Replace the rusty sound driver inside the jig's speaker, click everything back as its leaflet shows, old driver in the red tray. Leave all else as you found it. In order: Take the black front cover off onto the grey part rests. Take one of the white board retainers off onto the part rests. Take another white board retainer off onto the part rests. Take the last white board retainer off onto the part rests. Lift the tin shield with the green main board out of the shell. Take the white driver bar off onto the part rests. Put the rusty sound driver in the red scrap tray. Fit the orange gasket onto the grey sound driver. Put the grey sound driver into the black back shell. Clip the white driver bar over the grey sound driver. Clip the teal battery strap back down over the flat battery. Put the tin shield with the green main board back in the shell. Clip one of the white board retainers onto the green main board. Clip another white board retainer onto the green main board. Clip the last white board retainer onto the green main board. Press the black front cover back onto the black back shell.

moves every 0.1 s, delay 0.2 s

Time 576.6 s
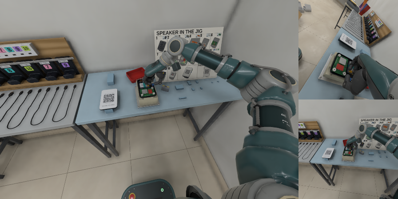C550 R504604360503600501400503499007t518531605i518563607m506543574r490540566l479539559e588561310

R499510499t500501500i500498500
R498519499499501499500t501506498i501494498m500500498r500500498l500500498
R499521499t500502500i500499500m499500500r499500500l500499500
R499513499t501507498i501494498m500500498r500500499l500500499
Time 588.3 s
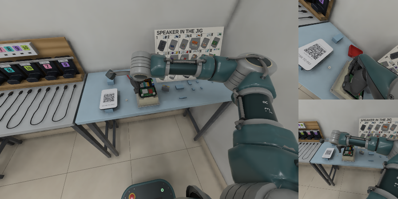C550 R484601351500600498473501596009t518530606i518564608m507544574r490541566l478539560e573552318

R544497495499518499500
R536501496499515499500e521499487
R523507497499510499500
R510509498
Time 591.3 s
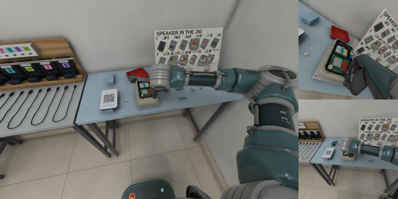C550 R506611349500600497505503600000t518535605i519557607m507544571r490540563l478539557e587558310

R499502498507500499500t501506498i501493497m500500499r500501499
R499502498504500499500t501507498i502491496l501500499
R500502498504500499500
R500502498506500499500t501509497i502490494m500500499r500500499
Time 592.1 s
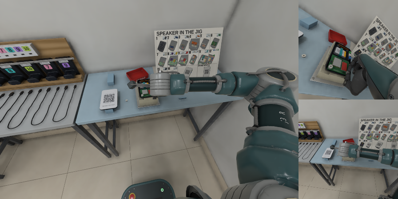C550 R507611349501599510505490599000t518535605i519557608m507544569r490541561l479540555e588559310

R499503498503500500500t502512495i500487492e499498500
R499503498505500500500
R499503498504500499500t502513494i500486491m500500499r500500499
hold
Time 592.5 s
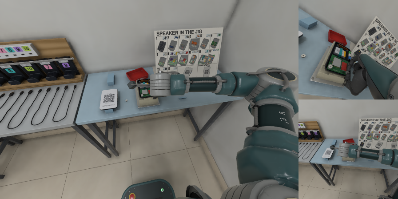C550 R507610349500599512505488599000t517536605i521557608m507544568r490542560l479540554e588559310

Rt503514494i502484490l500501499
R500503498501500500500
R500503498503500500500t503515493i503483489m500501499r499500499
R500503498505500499500
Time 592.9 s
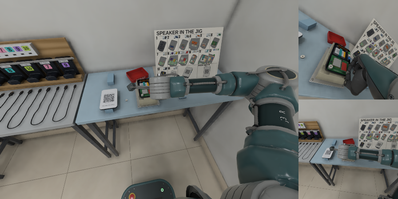C550 R506610349501599515505485599000t517536605i518557609m507544567r490542560l479540554e588558310

R499503498504500499500t503516492i504482488r500501499
hold
Rt503517491i503481486m500500499l500500499
hold
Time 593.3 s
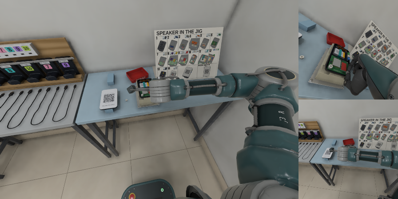C550 R507610349501598520505480598000t517536605i519557609m507545566r490542559l478541553e588559310

R500503498503500500500t504518490i505480485r500500499
R500503498505500500500
Rt504519490i505479484m500500499
hold
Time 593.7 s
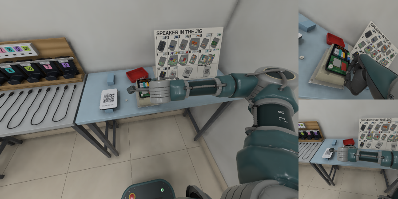C550 R506610349501598522505478597000t517536605i519557609m507545565r490542558l478541552e588559310

Rt504520489i506478483r499501499l501501499
hold
Rt504521488i506477481m500500499
R499503499497500499500t503517491i505480485r500500499l500500499
R500502500492500499500t503513494i504484488
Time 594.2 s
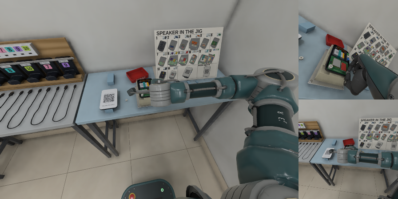C550 R506610349500597525505475597000t517536605i518557609m507545564r490543557l479542552e588560310

R500501500488500500500t502510496i503486490m500501499r500500499
R500500500486501501500t502508497i503488491
R499499500487500501500t501507498i502489493
R499497500489500500500i502491494
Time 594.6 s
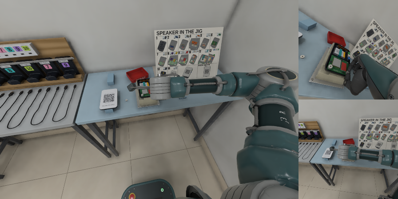C550 R507610349501599514505486599000t518536605i519557608m507545563r490543556l478542551e588558310

R499494499493500500500t501506498
R499493499i501492495
R499494498t501505498i501493496
R500496499500500500500t501506497i501494497
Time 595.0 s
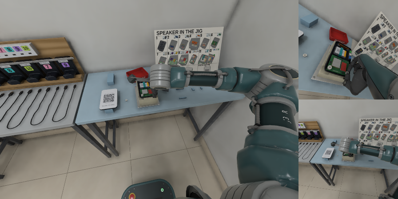C550 R507609348500600500505500600001t518535607i519556608m507546563r490543556l478542551e587557310

R499498499
Ri501495498
Ri501496498
hold
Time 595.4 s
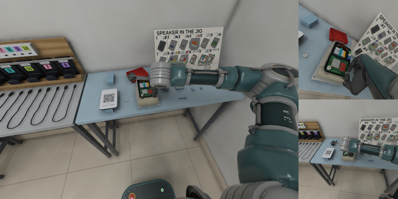C550 R507607349500600500505500600001t518534608i519555607m507546563r490543556l478542551e588556310

hold
R494494498
R486489496500502500500
R469489492500504500500e470493518
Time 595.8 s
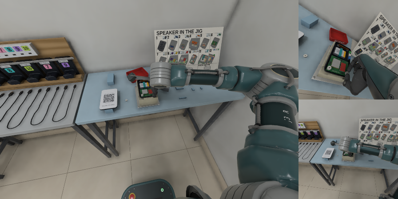C550 R506607349500600500505500600001t518534607i519555607m507546563r490543556l478542551e587556310

R454496488500506500500e454496525
R443500486500506500500e441498527
R441502486500507499500e436501524
R442506486500508500500e434505519
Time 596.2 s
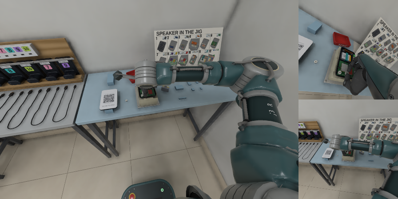C550 R493605346500600500511500599001t518534607i519555607m507546563r490543556l478542551e577554316

R448515486500509500500e439510513
R466533491500508500500e459520506
R485546496501506500500e478527501
R498545499e495524499
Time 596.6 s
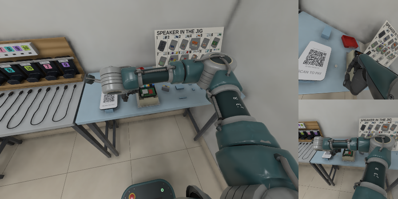C550 R472608341500600500522500597001t518534607i519555607m507546563r490543556l478542551e552555324

R500535499
R499522499500500500500t501507496i500497499
R499514498
R499506499
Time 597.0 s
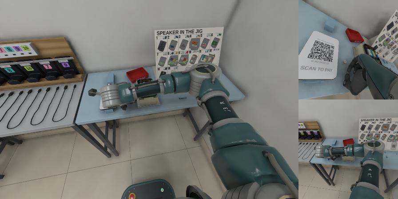C550 R470625340500600500526500597001t518534607i519555607m507546563r490543556l478542551e546565324

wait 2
Rt500503499i500497499
Rt500500501i500499500
Rt500499500i500501500
R500502499t500498500i500502500
Rt500497500i500503500
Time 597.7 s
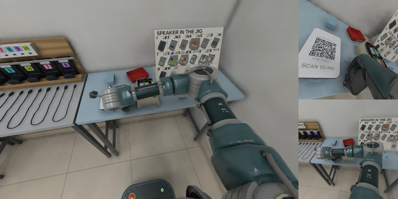C550 R470627340500600500526500597001t518535606i518557608m507546563r490543556l478542551e545567324

Rt500496500i499504500
Rt500495501i499506500m500499504r500499504l500499503
Rt500497501i499506500m500498507
Rt500500501m500498507r500498507l501498506
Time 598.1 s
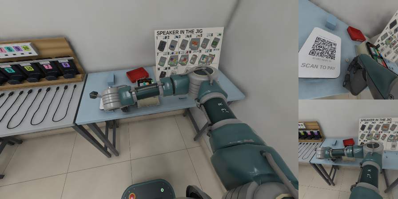C550 R470627340500600500526500597005t518532606i518559608m507546563r490543556l478542551e545567324

Rt500501500i500503500m499499507l500499504
R500494499r500501503l500500503
R500485499i500501500m500500504r500500502l500500502
R499474499500502500500i500498500r500500502
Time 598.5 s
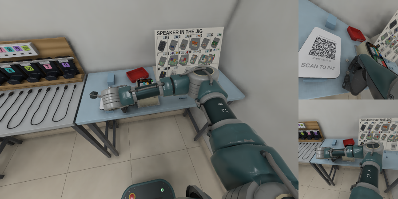C550 R470627340500600500526500597009t518530607i518565608m507543570r490541563l478540556e545567324

R499466499500505500500e496480502
R498466498500510500500t500499500i500499500l501500501e492469503
R499472499500515501500r500499501e487465502
R500478499499519500500
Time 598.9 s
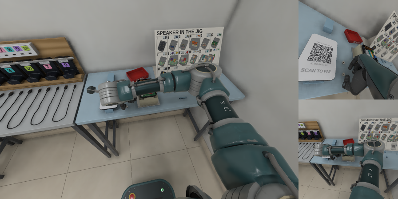C550 R470619340500600500529500596008t518530607i518564608m507543574r490541565l478540558e545563325

R501480500499521500500l500499501e483464498
R503485499499521500500e486464497
R507484501500521501500e489461495
R509487500499521501500e493469495
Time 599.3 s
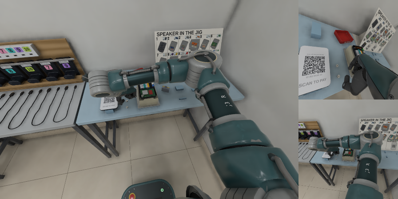C550 R471610340499600499551501586009t518530607i518565608m507543574r490540566l479539559e540551325

R511491502500521500500e493471494
R512494502500521500500e495480495
R514495502499520500500e499488497
R516496502499520500500e501489497
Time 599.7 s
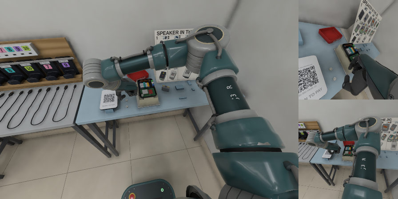C550 R474604341498600499573502568009t518529607i518565608m507543574r490540566l478539560e536536323

R517496502499521500500e503490497
R517497503500521500500e504490497
R518497503500521500500e504488496
R518497503500521500500e506491497
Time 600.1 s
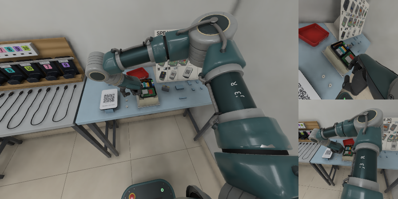C550 R480603342498600499590502544009t518529607i518565608m507543574r490540566l478539560e537531321

R517497502499521501500e505489496
R514501502499517501500e503492497
R511506501500512500500
R506509500500506500500
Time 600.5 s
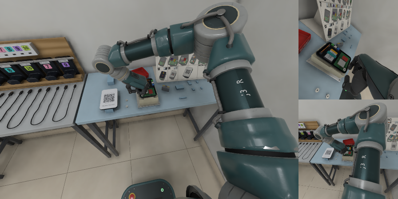C550 R488602344497600500599503516009t518529607i518565608m507543574r490540566l478539560e539527320

hold
R500502499
R499500499500500499500
hold
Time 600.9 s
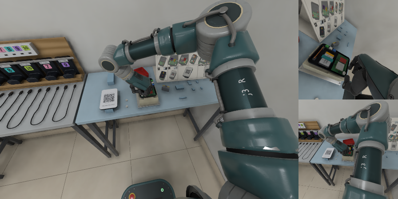C550 R491604344496600500600504505009t518529607i518565608m507543574r490540566l478539560e540526320

hold
R500500498
hold
hold
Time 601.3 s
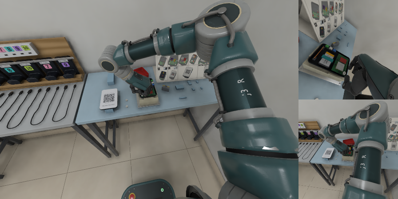C550 R491604344497600500600503505009t518529607i518565608m507543574r490540566l478539560e539526320

R500508501t500501500i500499500
R500517502500500501500t500503499i501497499m500500499
R500519501t500502500i500498500m499500500
R500512500t500504498i500496498m500500499r500500499l501501499
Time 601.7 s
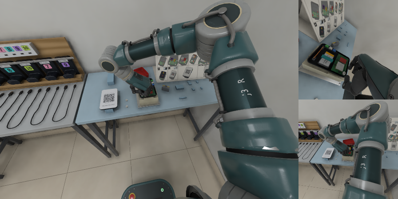C550 R491605345497600500600503505009t518530607i518565608m507543574r490540566l478539560e539527320

R499506498t499500500i499500500m500500501r500501500l501500500
Ri500501500r500500501
Rt500498502r500500501
Rt500497502i500502502
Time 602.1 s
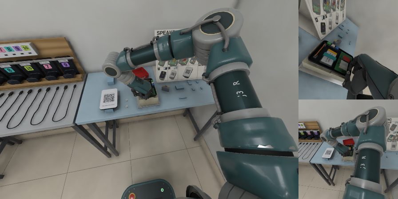C550 R491610345496600500600504505004t518533605i518561607m506543574r490540565l479539559e539530321

hold
hold
Rt499497502
R499503499t500500502i500498501
Rt500503501i500496501
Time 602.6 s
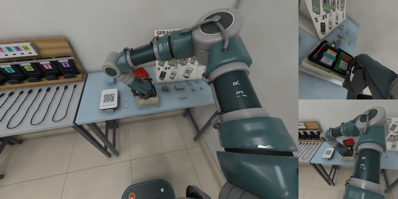C550 R491610345496600500600504505005t518532606i518562607m506543575r490540566l479539560e539530321

hold
Rt500504500i500495500
Ri499500500
Rt500498500i500499500
Rt501504498i501494497m500500498r500500498l500501499
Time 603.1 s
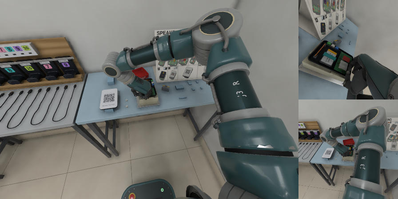C550 R491610345496600500600504505001t517535606i518558608m506543575r490540566l479539560e539530321

Rt501501499i501496498r500500497l500501498
Ri500497499m500500497
Rt500502500
R499502499500500499500
R499502499500500495500
R498501498500500491500
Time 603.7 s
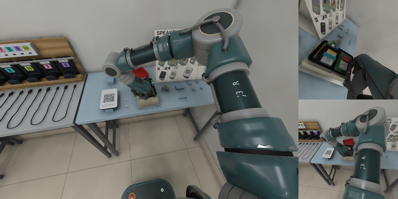C550 R491610345496600500600504505001t518535605i519558607m507543572r490540564l479540558e539530321

hold
R499501498500500496500
R500501499500500496500
R499501499501500494500i501496498r500501499l500500499
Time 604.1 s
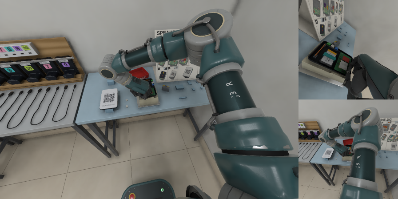C550 R491610345504600500600496505000t518536605i518558608m507543571r490540564l479540558e535531321

Rt500502500
R499502498500500498500
hold
R499502498500499499500
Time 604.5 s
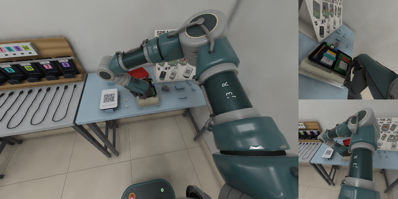C550 R491610345509600501599491505000t517536605i519558607m506543571r490541563l479540557e532531321

R499502498500499496500
R499501498500500494500
Rt501503500i501495498m500501499
R499502499500500498500
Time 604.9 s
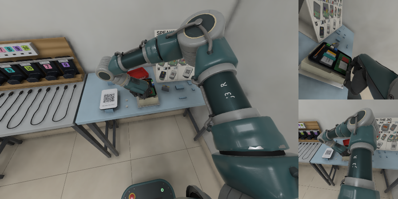C550 R491610345512599501599488505000t517536605i519558607m506543571r490541563l479540557e531531321

hold
R499502498500500499500
R499502498500500496500
R499502498500500494500
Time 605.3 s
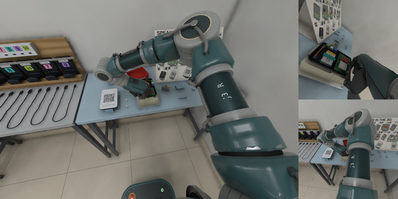C550 R491610345515599501599485505000t517536605i519558607m506544570r490541563l479540557e529531321

hold
hold
hold
R500502499500500499500
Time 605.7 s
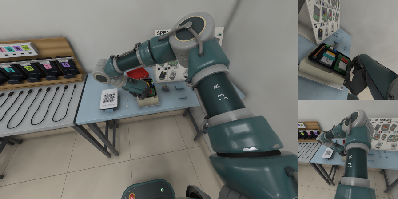C550 R492610345520598501598480505000t518536605i519558608m506544570r490541563l479540557e526532321

R499502499500500497500
R499502499500500495500e488501498
Ri501494497m500500499r500500499l500500499e490501499
hold
Rt501504500i501492496
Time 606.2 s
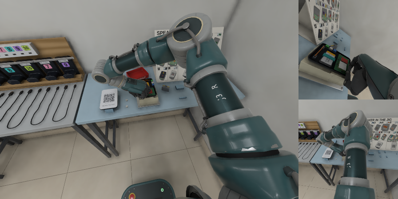C550 R491609345523597501597477505000t518536605i519558608m506544570r490541563l479540557e524532321

hold
Rt501505499i501491495r500500499
R500502499500500502500t501506498i501490494m500500499
R501501499499500507500m500500498r500501498l501501499
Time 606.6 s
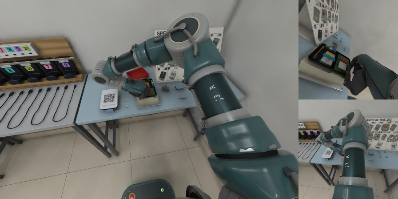C550 R492610345524597501597476505000t518536605i519558608m507544569r490541562l478540556e524532320

R501500499499500512500t501507498i502489494m500500497l501501498
R502499499499499514500t502508497i503489493m500500497r500501497
R501498499500499514500t501507497i502490494m500500497l500500498
R501496499500500511500t501507497i501492495m500500497r500501497l500500498
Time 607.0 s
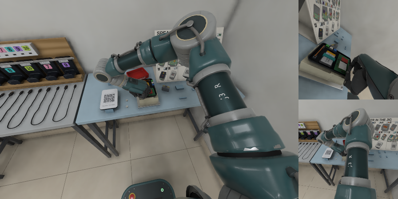C550 R492610345516599501599484505000t518536605i518557608m507544568r490541560l479541555e528531321

R500494499500501507500t501506497m500501498
R499494498499500503500t501506498i500493496m500501498r499501498l500501498
R499495498t501505498i501494497
R499497499
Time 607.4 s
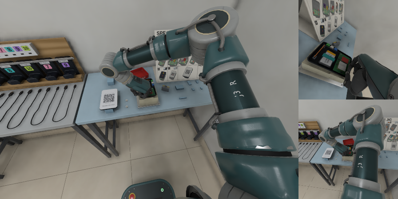C550 R491609345501600501600499505000t518535606i519556608m507544564r490542557l479541552e537529321

Ri501495497
Rt501506497
hold
hold
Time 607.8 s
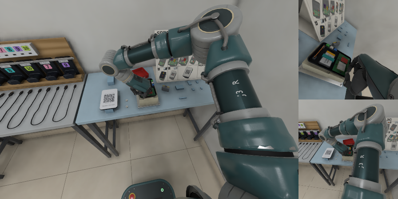C550 R491607345500600500600500506001t518534607i519556607m507545563r490543556l478542551e538529321

R500503499
R500506499
R499507499
R499505499
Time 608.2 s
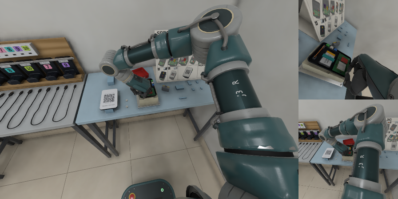C550 R491608345500600500600500506001t518534607i519556607m507545563r490543556l478542551e538529321

R499503499
hold
hold
Rt500503499i500497499
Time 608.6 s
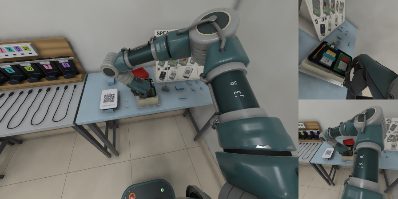C550 R491610345500600500600500505001t518535606i519556607m507545563r490543556l478542551e537530321

Rt500500501i500499500
Rt500499500i500501500
Rt500498500i500502500
Rt500497500i500503500
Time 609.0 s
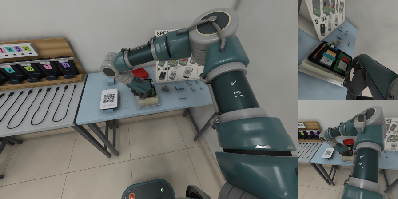C550 R491610345500600500600500505001t518535606i519556607m507545563r490543556l478542551e537530321

Rt500496500i499503500
Rt500495501i499503500
hold
Rt500497501
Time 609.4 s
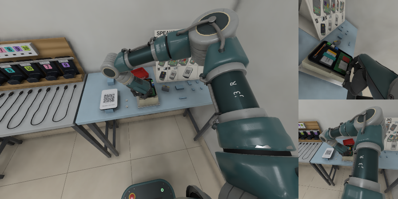C550 R491610345500600500600500506006t518531606i518560607m507545563r490543556l478542551e537530321

hold
R499496499t500498500i500503500m500499505r500499504l500499503
R499490499500500501500t500498500m500498507
R500483498500500502500t499500500m500498507r501497504l501498506
R500477498500500503500t500502500m500500506r500499505
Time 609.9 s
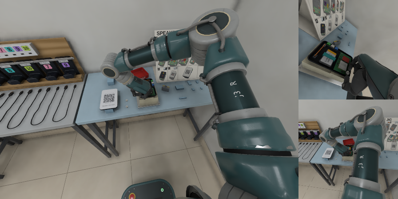C550 R491610345500600500600500506010t518528607i518562607m507545564r490542557l478541552e537530321

R500482498m500500505r500499505l500500503
R499495499t500502500r500500504l500500502e500496498
R499506499500500500500l500500502
Rr500500501
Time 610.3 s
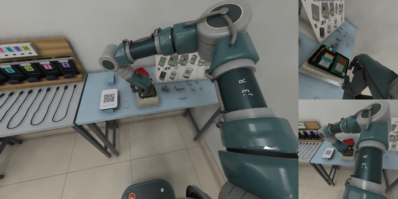C550 R491602345496600500600504506010t518529607i518564607m507543572r490540563l479540557e540526320

Rr500500501
hold
hold
hold
